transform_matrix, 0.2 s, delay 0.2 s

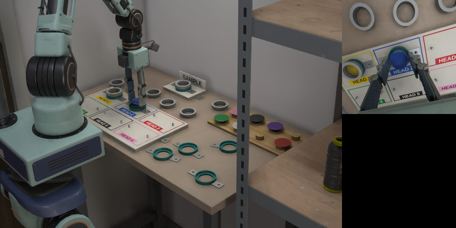R 414 188 55, 1 0 -100, 3 -100 0, 48. Base. Camera -537 -1224 876, 54 70 -47, 77 -63 -5
matrix: 1.000 0.026 0.008 0.414 0.026 -1.000 -0.004 0.188 0.008 0.005 -1.000 0.055; gripper: 0.048
base: 0.000 0.000 0.000

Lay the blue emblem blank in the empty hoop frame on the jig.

matrix: 1.000 0.026 0.007 0.414 0.026 -1.000 0.001 0.187 0.007 -0.001 -1.000 0.053
